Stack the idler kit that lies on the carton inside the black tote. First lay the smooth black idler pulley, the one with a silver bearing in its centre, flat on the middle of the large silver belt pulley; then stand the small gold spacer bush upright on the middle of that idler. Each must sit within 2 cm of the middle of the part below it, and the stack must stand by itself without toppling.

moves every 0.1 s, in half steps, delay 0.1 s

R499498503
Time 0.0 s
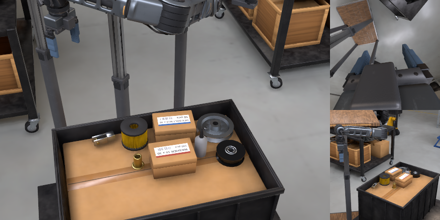C541 R418696553500600499449499414094e504655539

R510498497
R527500487
R546500475
R561502466499498498500
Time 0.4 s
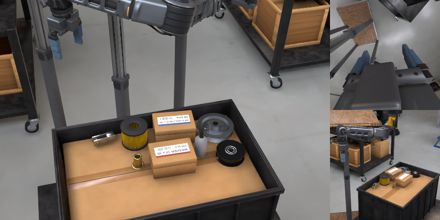C541 R424697550500600499449499414094e510656537

R574502460
R583504452499498498500
R589504449
R590502451499500498500
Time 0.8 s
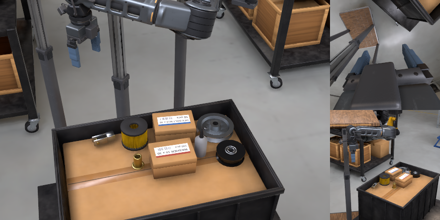C541 R442698539501600499450499413094e528657534

R590502451499498498500
R587504450
R589504449498498496500
R587504450e578516505
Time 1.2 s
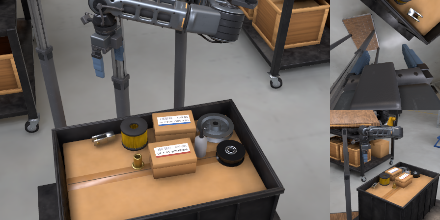C541 R462699527502600498451499413094e548659533

R587504450499498498500e578500514
R587504450e580480525
R587502450499498498500
R587502450
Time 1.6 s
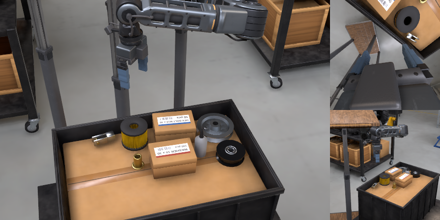C541 R481701516503600498452500412094e565658538

R589504449499498498500
R590504448498498496500
R589504449
R587502450
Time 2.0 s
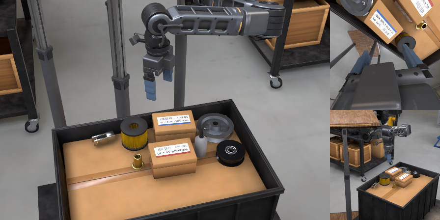C541 R502702504505600497453500412094e579661542

R587502450499498498500
R589504449e542492527
R589504449499498498500e539482529
R589502449
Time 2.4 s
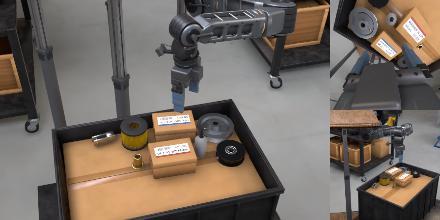C541 R522704492505600498454500411094e588660548

R587506450496498497500
R587514450
R580530454499498498500
R573550458499498498500
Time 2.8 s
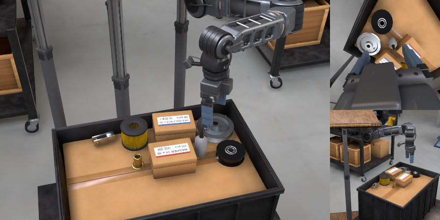C541 R541708481506600497455500410094e594663551

R555564468
R537570480499498498500
R519566489
R507556496
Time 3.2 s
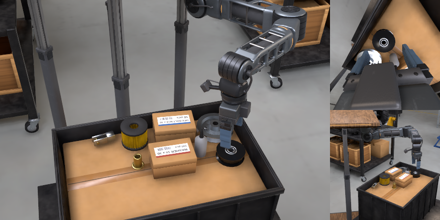C541 R550724476507600497456500410094e597672551

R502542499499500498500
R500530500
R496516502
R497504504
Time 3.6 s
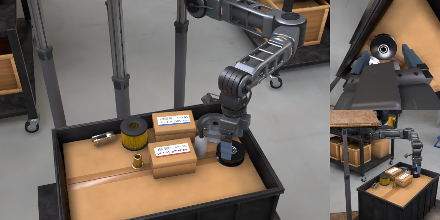C541 R550731475508600497456500410094e598676550

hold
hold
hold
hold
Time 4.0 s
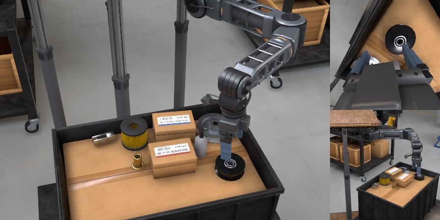C541 R550732475508600496456500410094e598676551

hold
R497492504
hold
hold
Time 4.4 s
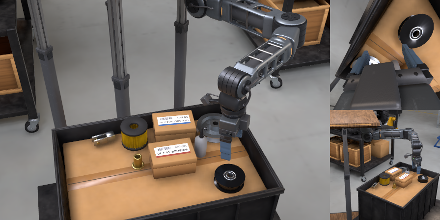C541 R550731476508600496456500410094e598675551

hold
R498486492
R495478478499502503500
R490482457501506506500
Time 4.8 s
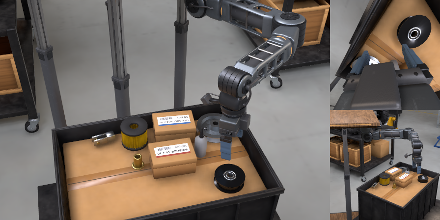C541 R550729473507600496456500410094e596674549

R491490441504506507500
R489498433503506505500
R487502434501506506500
R488504445501506506500
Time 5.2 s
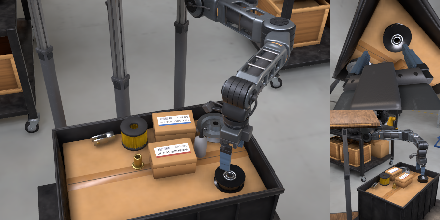C541 R548729459502600499452500412094e584676541

R493506458
R496510475498502501500
R497512490498502501500
R499508498
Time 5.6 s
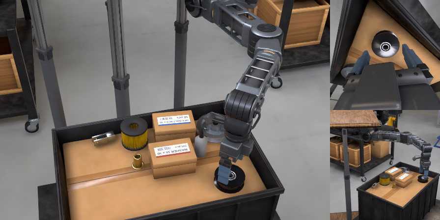C541 R547732452500600500450500414094e577678537

hold
hold
hold
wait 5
R502510504502500499500
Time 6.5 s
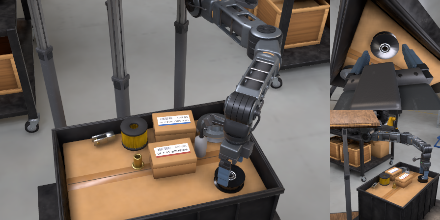C541 R547732452500600499449499414094e576679537

R502526504502502499500
R500534504
R499532503500500500500
R499524503
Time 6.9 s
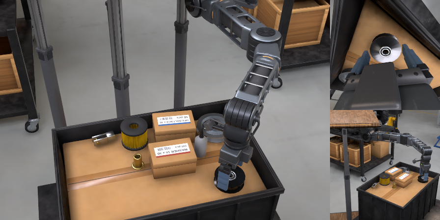C541 R547738452500600500449500414094e577682537

R499516503
hold
hold
hold
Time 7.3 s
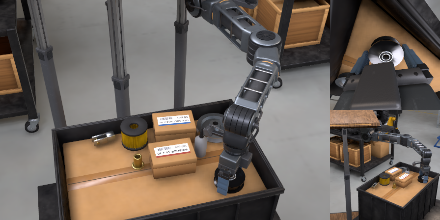C541 R547742452500600501449501414094e577684537

hold
hold
R496496502
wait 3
R499496503500500500460
R499496503500500500460
R499496503500500500460
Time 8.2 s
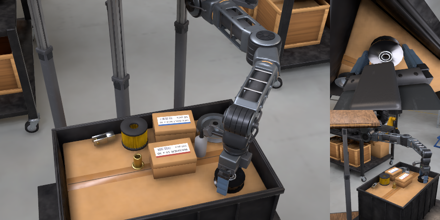C541 R547742452500600501449501414094e577684537

hold
R499496503500500500460
R499496503500500500490
R499486503500500500490
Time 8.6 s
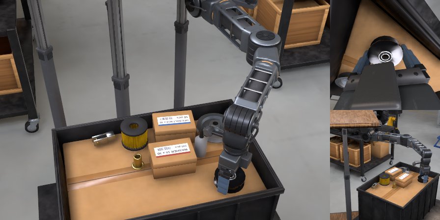C541 R547742452500600501449501414087e576684537

R499466503500500500490
R498440505
R498420508
R496408518
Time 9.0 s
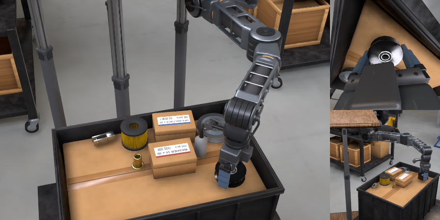C541 R547732453500600501449501414087e576678537

R495400532
R496406550
R493418570
R491442587
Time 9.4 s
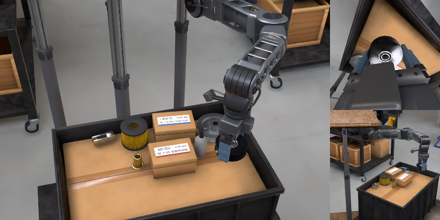C541 R546712463500600500449500414087e584667543

R490462599500500500500
R489478606e567494548
R488492607
R489508604
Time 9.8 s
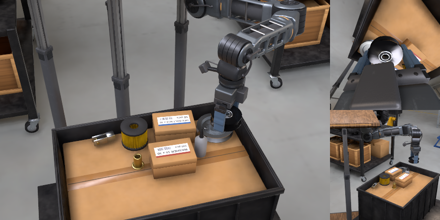C541 R544708485500600499449500414087e599665554

R488526600
R489548581
R492564557
R494566535
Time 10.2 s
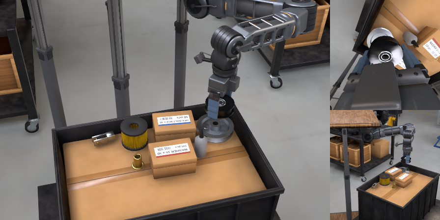C541 R542718502500600500449500414087e608670561

R496556518
R498542508
R498530505
R498518505
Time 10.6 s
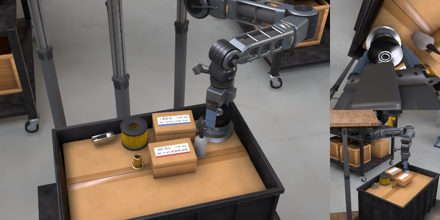C541 R541729504500600500449500414087e610676562

hold
R498496501
hold
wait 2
R498498505
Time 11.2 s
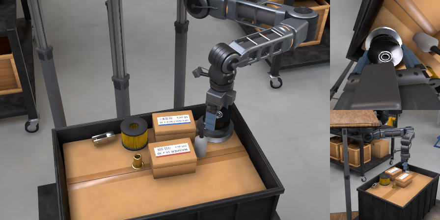C541 R541730504500600500449500414087e610676562

R499502510499500498500
R499504510
R499506507
R499508503
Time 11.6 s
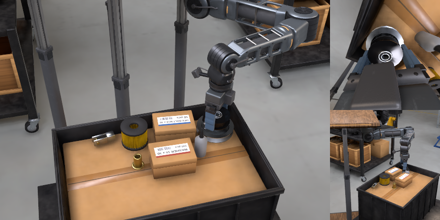C541 R541732506500600500449500414087e611677562

R499508503
R499504503
R498502501
R498498501
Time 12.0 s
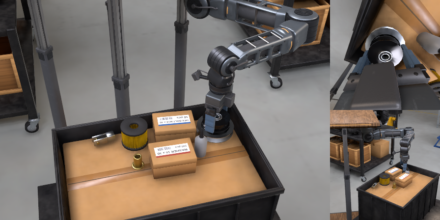C541 R541734506500600500449500414087e611678562

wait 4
R499498503
hold
hold
R498500501500500500510
hold
hold
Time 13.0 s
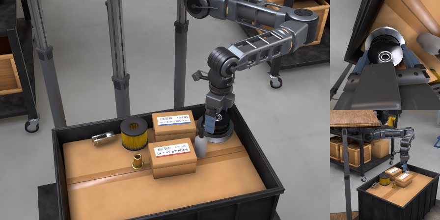C541 R541735506500600500449500414087e611678562

hold
hold
hold
R499494503
R499486503
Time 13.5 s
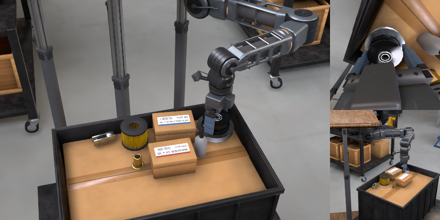C541 R541735506500600500449500414094e611678562

R499476503
R498464501
R498454501
R497454504
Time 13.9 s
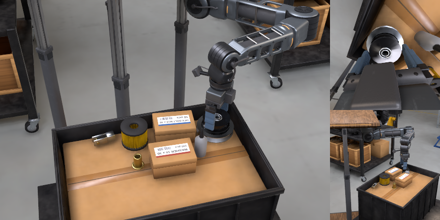C541 R541728506500600500449500414094e610674563

R497462504
R499480503
R498492501
hold
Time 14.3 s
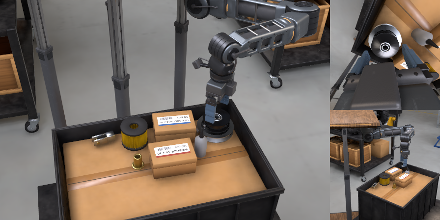C541 R541723506500600500449500414094e610672563

hold
R495478498500496500462
R488458495500492500500
R471450484500488500500
R451452472500484500500
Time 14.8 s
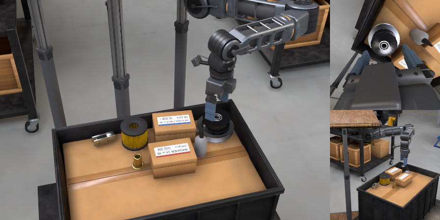C541 R540718505500600500453500412089e607667560

R433464461500482500500
R420478453499480498500
R412490448499480498500
R411498446500480500500
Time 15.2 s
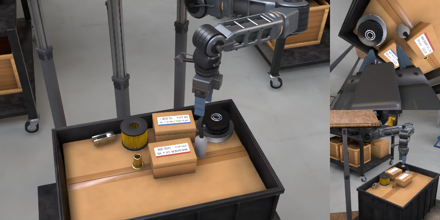C541 R524712495501600500466500406056e591663549

R414500447498480501500
R414500447498478501500
R415500448498478501500
R414504447500480500500
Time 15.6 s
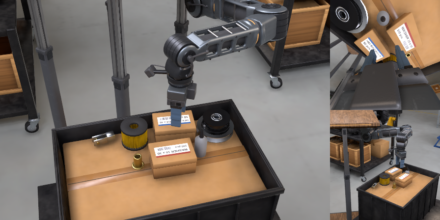C541 R506712483500600500482500402056e571663538

R415510448500480500500
R419518451498480501500
R430532459497482499500
R446544468497484499500
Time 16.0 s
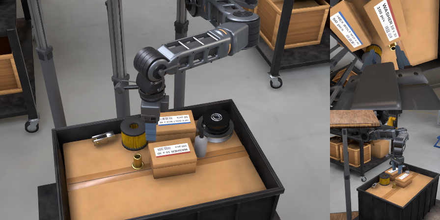C541 R488716471500600501497501400056e550666532

R463548479498486501500
R483544489498488501500
R492536498500492500500
R498524501
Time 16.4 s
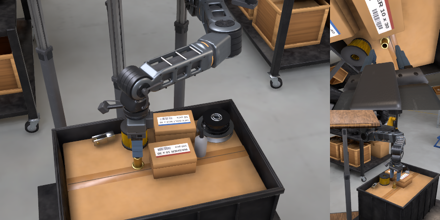C541 R481726467500600500507500400056e544672530

R499510503
hold
hold
hold
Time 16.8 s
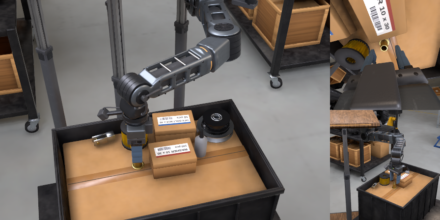C541 R481729466500600500507500400056e544673530

hold
hold
R500496504
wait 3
R500504504
R502514508
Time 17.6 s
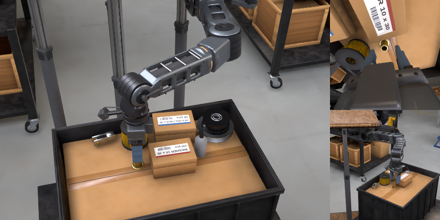C541 R481729467500600500507500400056e544673530

R501524506498498501500
R497528504
R497522504
R499514503
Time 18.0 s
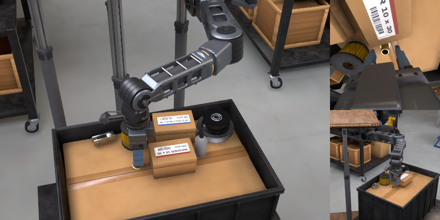C541 R481735467500600500508500400056e546676530

R499506503
hold
hold
hold
hold
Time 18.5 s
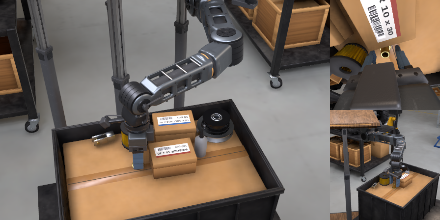C541 R481737467500600500508500400056e546677530

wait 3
R499496503500500500460
R499496503500500500460
R497496504500500500460
hold
R499496503500500500460
R501496502500500500460
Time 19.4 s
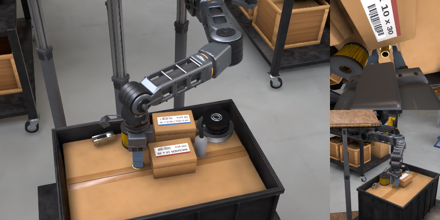C541 R481737467500600500508500400033e546677530

R499496503499500498467
hold
R499486503
R499466503
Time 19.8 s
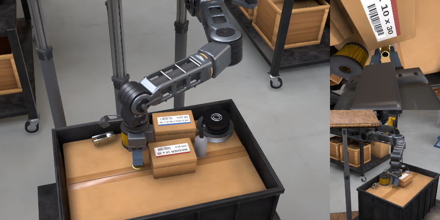C541 R481736467501600500508500400028e545676530

R500442504
R500422504
R503408505
R505400509500502500500
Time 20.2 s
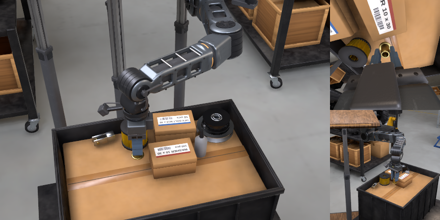C541 R481721467500600499508499400028e545668531

R520408516
R544432531
R564462542e583486519
R577492554e600500521
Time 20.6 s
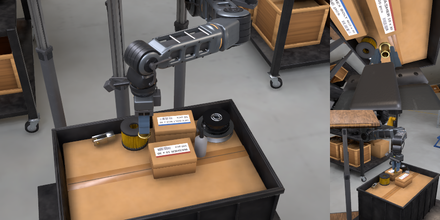C541 R490707473500600499508499400028e555661534

R586510558
R586514558
R587516560
R587516560
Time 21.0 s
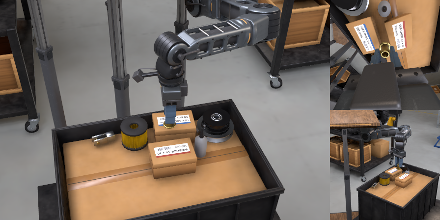C541 R509710485500600499508499400028e578661541

R586516558
R586516558
R583514555
R575512550
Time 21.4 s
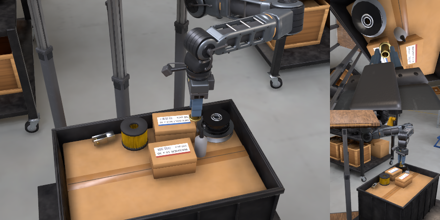C541 R528714497500600499508499400028e598663553

R564510542
R553510535
R538510527
R521510518
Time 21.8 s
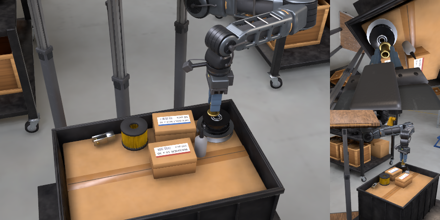C541 R540717505500600500507500400028e608665563

R510508510
hold
hold
hold
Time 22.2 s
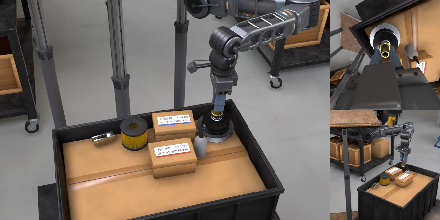C541 R542718506500600500508500400028e610666564

hold
R498496501
R497496499
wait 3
R501504502
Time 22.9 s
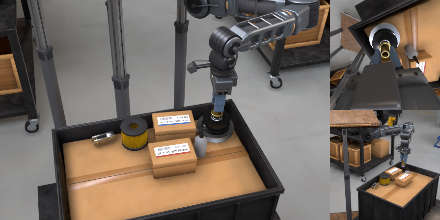C541 R541718506500600500507500400028e609666564

R502512504
R501514502
R498510501
R498506501
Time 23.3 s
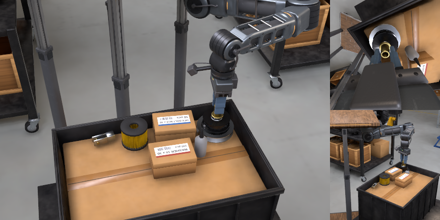C541 R542721506500600500507500400028e610668564

R499502503
R499500503
hold
hold
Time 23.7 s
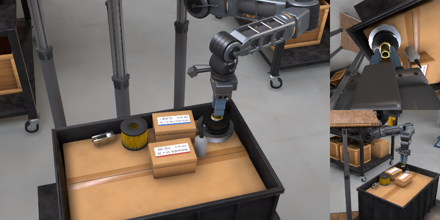C541 R542722506500600500507500400029e610668564

R498498501500500500527
hold
hold
hold
hold
